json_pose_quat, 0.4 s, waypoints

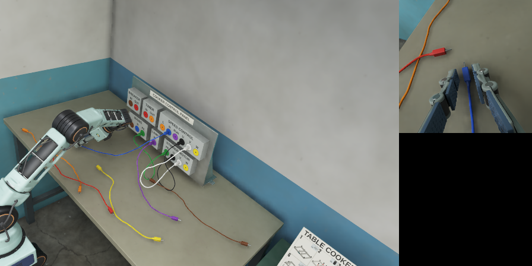R 500 279 29, -39 59 -71, 83 56 0, 26. Base. Camera -175 -845 1072, 68 47 -57, 66 -72 20
{"arm": {"position": [0.500, 0.279, 0.029], "rotation": [0.337, -0.434, -0.815, -0.182], "gripper": 0.026}, "base": [0.000, 0.000, 0.000]}

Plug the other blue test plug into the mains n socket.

{"arm": {"position": [0.500, 0.279, 0.027], "rotation": [0.337, -0.434, -0.816, -0.182]}}
